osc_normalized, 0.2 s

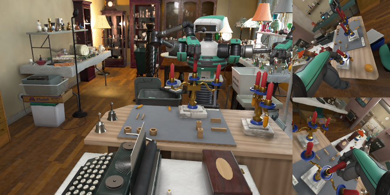R 532 -84 392, 3 2 -100, 90 42 3, 15, tips 15 32 124, 23 63 125, 6 60 125, -10 42 56, -22 42 51. L 423 413 372, -2 3 -100, -53 85 4, 76, tips 15 -1 124, 24 -92 125, 6 -93 125, -10 -40 66, -21 -39 59. Base. Camera 1972 -55 609, -92 -22 -32, -23 97 0

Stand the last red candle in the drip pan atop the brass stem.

[0.000, 0.000, 0.000, 0.000, 0.000, 0.000, 0.99, -0.013, -0.007, -0.003, -0.002, -0.010, -0.007, 0.000, 0.000, 0.000, 0.000, 0.000, 0.000, 0.000, 0.000, 0.000, 0.000, 0.000, 0.000, 0.000, 0.000, 0.000, -0.59, 0.000, 0.000, 0.000, 0.000, 0.000, 0.000, 0.000, 0.000, 0.000, 0.000, 0.000, 0.000, 0.000, 0.000, 0.000, 0.000, 0.000, 0.000]
